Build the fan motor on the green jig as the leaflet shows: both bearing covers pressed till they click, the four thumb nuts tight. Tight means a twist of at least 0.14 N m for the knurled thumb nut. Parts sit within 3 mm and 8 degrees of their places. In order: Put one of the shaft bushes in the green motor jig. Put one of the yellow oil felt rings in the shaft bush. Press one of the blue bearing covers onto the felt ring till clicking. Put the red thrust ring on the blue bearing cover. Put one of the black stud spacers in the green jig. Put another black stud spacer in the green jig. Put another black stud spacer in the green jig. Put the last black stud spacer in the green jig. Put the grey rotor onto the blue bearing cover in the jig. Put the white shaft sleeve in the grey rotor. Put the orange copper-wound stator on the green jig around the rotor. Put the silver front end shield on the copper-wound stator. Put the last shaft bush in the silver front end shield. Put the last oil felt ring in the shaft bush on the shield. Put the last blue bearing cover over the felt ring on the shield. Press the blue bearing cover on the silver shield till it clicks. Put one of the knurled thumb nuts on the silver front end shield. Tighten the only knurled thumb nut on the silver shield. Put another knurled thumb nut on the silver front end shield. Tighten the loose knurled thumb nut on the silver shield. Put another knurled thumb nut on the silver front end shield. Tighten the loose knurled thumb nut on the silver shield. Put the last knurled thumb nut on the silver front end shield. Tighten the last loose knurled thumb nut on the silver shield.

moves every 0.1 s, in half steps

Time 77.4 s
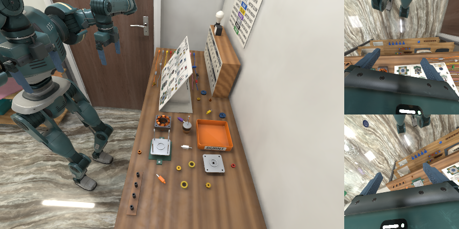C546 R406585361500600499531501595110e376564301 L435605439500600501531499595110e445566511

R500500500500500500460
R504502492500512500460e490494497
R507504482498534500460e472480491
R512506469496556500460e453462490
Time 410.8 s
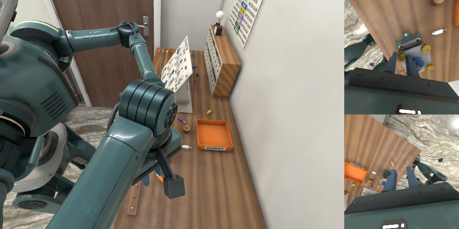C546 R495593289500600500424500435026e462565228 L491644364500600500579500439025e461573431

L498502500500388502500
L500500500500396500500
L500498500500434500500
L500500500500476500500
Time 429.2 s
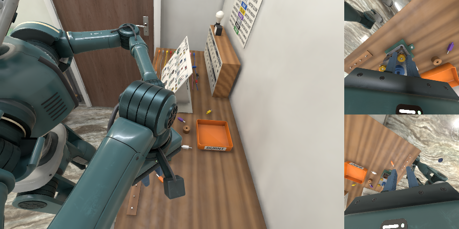C546 R495594289500600500424500435026e462566228 L491645364500600500576500565025e460575431

L500500500500394500500
L500500500500392500500
L500500498500392502500
L500500498498392502500
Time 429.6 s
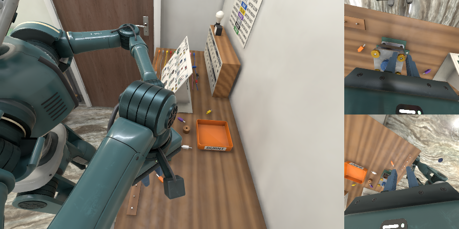C546 R495594289500600500424500435026e462566228 L491645364500600500499500600025e461575431

L500500500498392500500
L500500500500392500500e500494500
L500500500500392502500
L500500500500392502500
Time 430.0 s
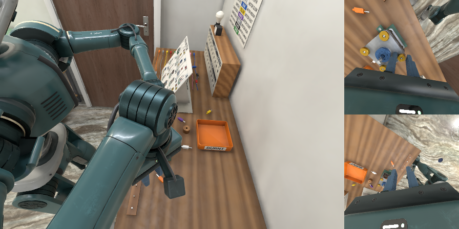C546 R495594289500600500424500435026e462565228 L491645364500600500428500569025e461575431

L500500500500392500500
L502500500500392500500
L500500500500392500500
L500500500500390502500
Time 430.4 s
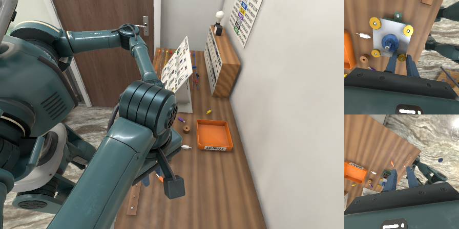C546 R495594289500600500424500435026e462565228 L491645364500600500400500497025e461575431

L500500500498392500500
L500500500500392500500
L500500500500392500500
L500500500500392502500
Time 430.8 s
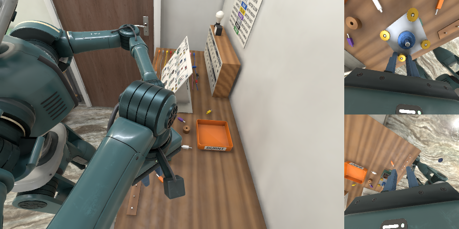C546 R495594289500600500424500435026e462565228 L491645364500600500426500433025e461576431

L500500500500392502500
L502500502500392500500
L500500500500392500500
L500500500500392500500
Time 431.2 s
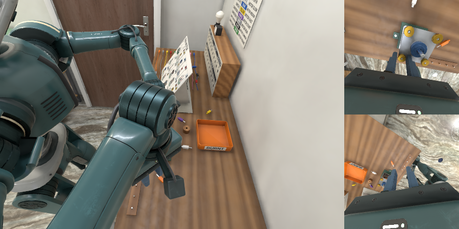C546 R495594289500600500424500435026e462565228 L491645364500600500506500400025e460576431

L500500500500392500500
L500500500498392500500
L500500500498390502500e500478498
L500500500500392502500
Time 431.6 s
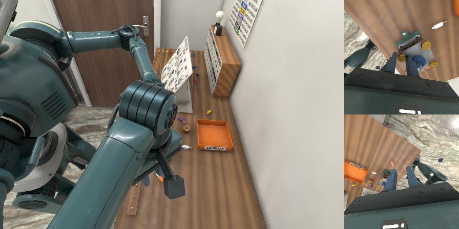C546 R495594289500600500424500435026e462566228 L491645364500600500569499428025e460575431

L500498500500392502500
L498500502500398502500
L500500502500436500500
L500500500500476500500
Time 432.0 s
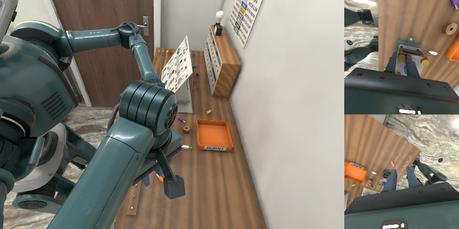C546 R495594289500600500424500435026e462566228 L491645364500600500600500496025e461574431

hold
hold
L500500500500514500483
L500500500500530500500
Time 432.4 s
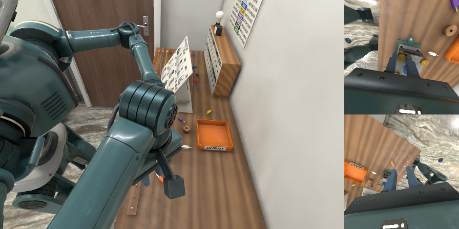C546 R495594289500600500424500435026e462566228 L491645364500600500600500495025e461574431

L500500500500560500500
L500500500500590498500
L500500500500606498500
L500500500500608498500
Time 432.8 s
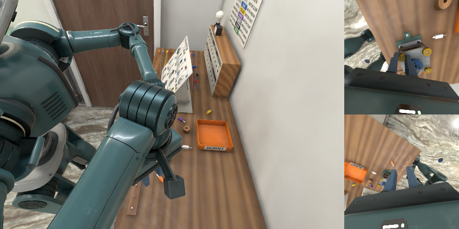C546 R495594289500600500424500435026e462566228 L491645364500600500580500440018e460574431

L500500500502608498500
L500500500502608498500
L500500500500610500500
L500500500500610500500
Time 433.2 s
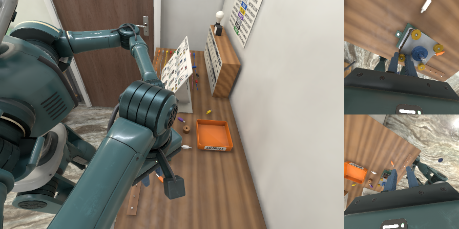C546 R495594289500600500424500435026e462566228 L491645364500600500513500401018e461575431

L500500500500608498500
L500500500500608498500
L500500500500608498500
L498500500500608500500
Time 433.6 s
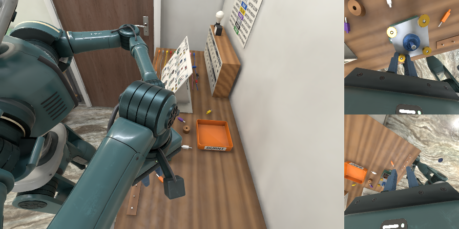C546 R495594289500600500424500435026e462566228 L491645364500600500438500422018e461575431

L498500500500608500500
L498500502500610498500
L500500502500610498500
L500500502502608498500
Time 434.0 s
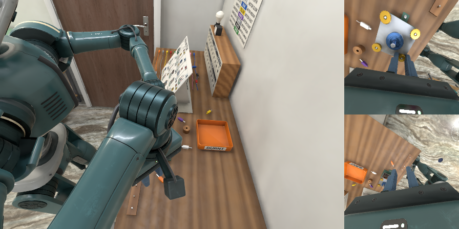C546 R495594289500600500424500435026e462566228 L491645364500600499400500491018e460576431

L500500502502608498500
L500500502502608498500
L500500502500610498500
L500500502500610500500
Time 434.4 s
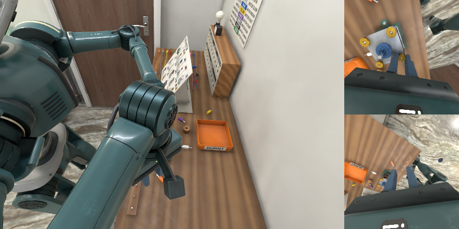C546 R495594289500600500424500435026e462566228 L491645364500600500423500564018e460576431

L500500500500610500500
L498500500500604498500
L498500500500568498500
hold
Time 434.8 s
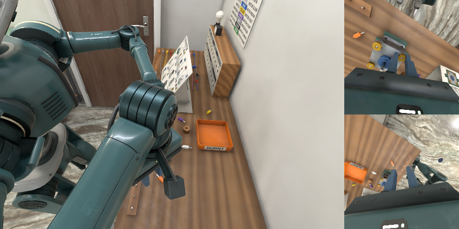C546 R495594289500600500424500435026e462566228 L491645364500600499480501598019e460577432

Le504486494
Le504484494
hold
hold
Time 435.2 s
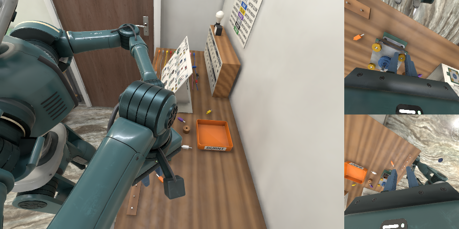C546 R495594289500600500424500435026e462566228 L491645364500600500482501598018e460575431

L500502500502528500500
L500502500502558500500
L500502502500570500500
L500500502500568500500
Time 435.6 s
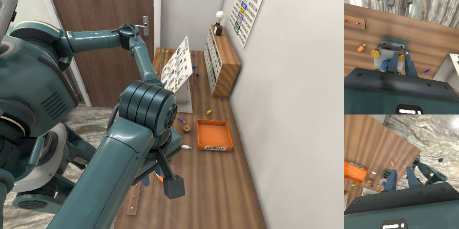C546 R495594289500600500424500435026e462566228 L491645364500600500508500600019e461575431

L500500500500544500500
L500500500500518500500
hold
hold
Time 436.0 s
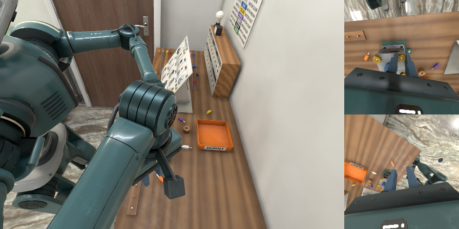C546 R495594289500600500424500435026e462566228 L491645364500600500533500594019e461575431

L500500500500500500514
L500500500500500500507
hold
hold
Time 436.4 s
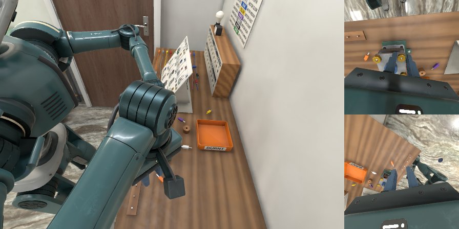C546 R495594289500600500424500435026e462566228 L491645364500600500533500594026e461575431

hold
hold
L500474502
L498446504500500500534
L493420514
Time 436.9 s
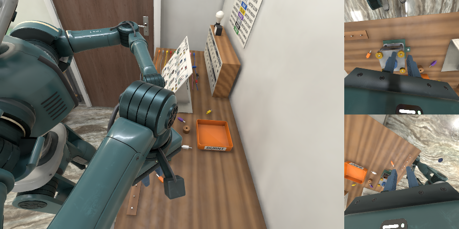C546 R495594289500600500424500435026e462566228 L490637364500600500533500594034e460573432

L485410529e479446529
L480412547
L475426557
L475450553
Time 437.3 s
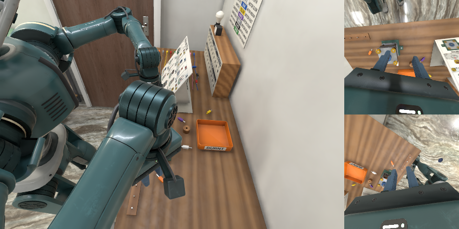C546 R495594289500600500424500434026e462566228 L486620375500600500533500594060e454563441

L480478543
L487508527
L495528514
L498526506
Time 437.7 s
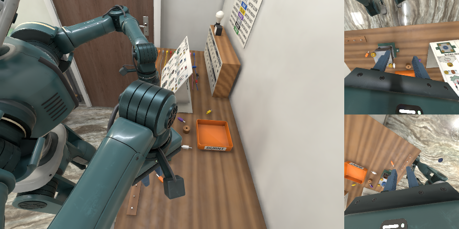C546 R495594289500600500424500435026e462566228 L483622380500600500533500594060e450563447

hold
hold
hold
hold
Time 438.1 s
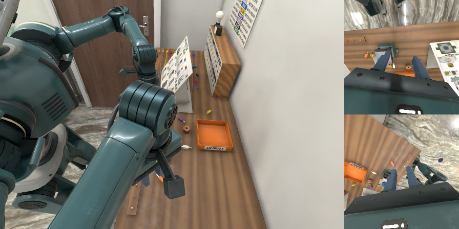C546 R495594289500600500424500435026e462566228 L483622380500600500533500594060e450564447

hold
hold
hold
hold
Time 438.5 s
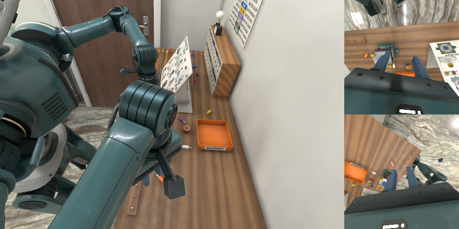C546 R495594289500600500424500435026e462566228 L483622380500600500533500594060e450564447

done
